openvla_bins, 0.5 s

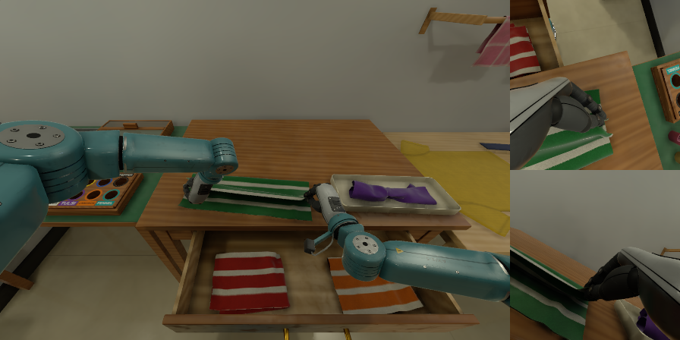R 160 81 561, -21 11 97, 10 -99 14, 0, tips 15 43 125, 21 51 126, 6 49 126. L -209 48 593, -58 -13 81, 8 -99 -11, 0, tips 15 -47 123, 23 -53 126, 3 -44 124. Base. Head 0 42. Camera 1306, 0 -74 -67

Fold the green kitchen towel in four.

124 158 116 135 129 127 0 128 128 128 128 128 128 128 128 128 124 157 115 123 127 128 0 128 128 128 128 128 128 128 128 128 128 128 128 128 128
